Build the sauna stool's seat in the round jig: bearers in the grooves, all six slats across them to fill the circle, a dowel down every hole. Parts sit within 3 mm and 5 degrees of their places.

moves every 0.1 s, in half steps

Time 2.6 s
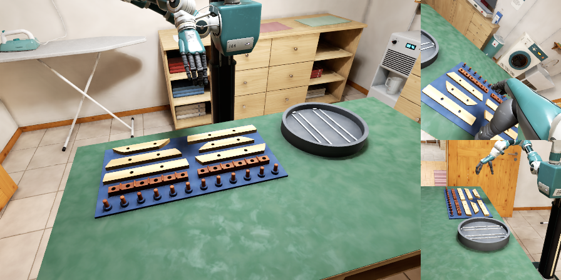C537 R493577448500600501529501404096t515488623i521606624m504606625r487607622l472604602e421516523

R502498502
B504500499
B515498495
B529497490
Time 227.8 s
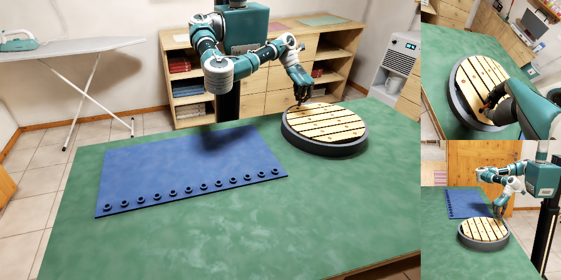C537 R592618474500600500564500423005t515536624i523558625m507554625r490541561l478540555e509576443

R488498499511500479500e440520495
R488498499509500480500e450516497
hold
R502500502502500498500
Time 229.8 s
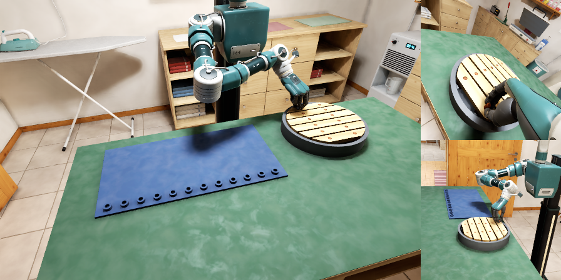C537 R591625474512599506564497423004t514536624i524558625m507554625r490541561l478540555e500584444

R500504504t500499500i500502500
R500502504t500498500i500502500m500503501
R500494502t500496500i500503500m500504501
R500472502t500493500i500505500m500509501r500500501l500500501
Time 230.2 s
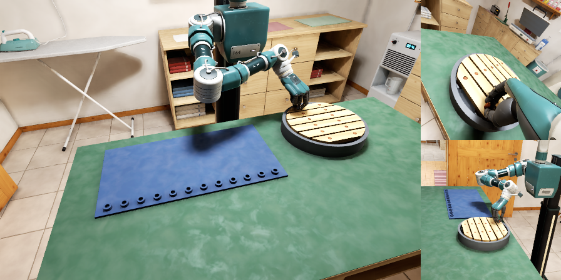C537 R591625474511599506564498423008t514535624i524560625m507555625r490541561l478540555e500584444

R500446500t501488500i500511500m500516500r500500502l500500502e503464490
R488424493t501485500i500515500m500518500e493448488
R471416480498500504500t501483500i500518500m500518500r500500502l500500502
R444430463498500506500t500485500i500515500m500515500r500500502
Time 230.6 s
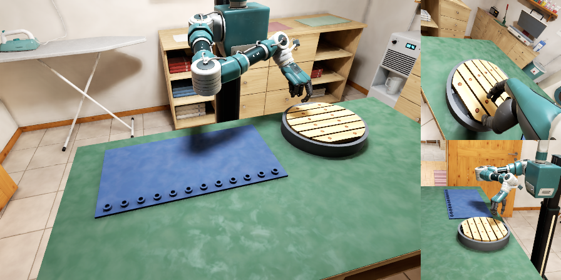C537 R588612472511599506563498423042t515519624i524576626m507575625r490541563l478540557e498575442

R425448448498500506500i500508500r500500502
R413464439496500508500r500500502
R411466437496500508500l501499501
R413468437496500508500e389468520
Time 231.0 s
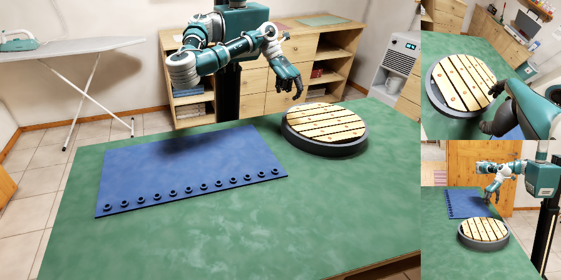C537 R571603460506600503564499423060t515509624i524584626m507585625r490540566l478540558e478569442

R415468437496500508500
R419472443496500508500l500500501
R429474450498500508500
R450482465
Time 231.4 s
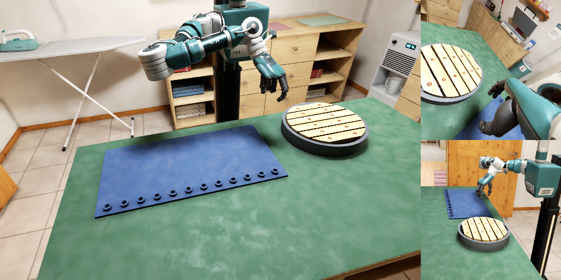C537 R556598449502600501564499423060t515509624i524584626m507585625r490540566l479539559e458564448

R473488478
R490496493498500502500
hold
hold
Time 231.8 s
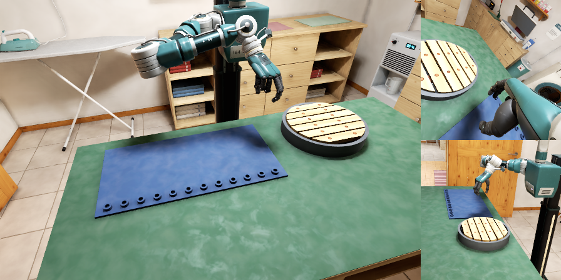C537 R551596444500600500564500423060t515509624i524584626m507585625r490540566l478539560e454563450

hold
hold
hold
hold
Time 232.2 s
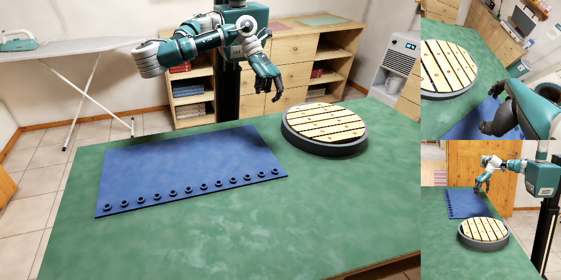C537 R551596444500600500563500423060t515509624i524584626m507585625r490540566l478539560e454563450

hold
hold
hold
hold
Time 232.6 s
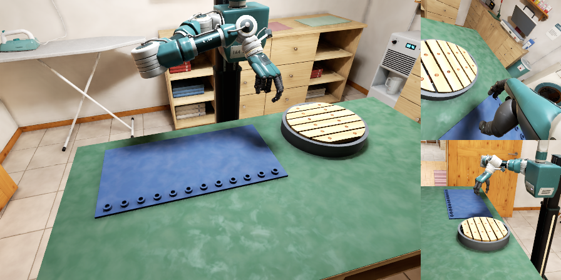C537 R551596444500600500563500423060t515509624i524584626m507585625r490540566l478539560e454563450

done
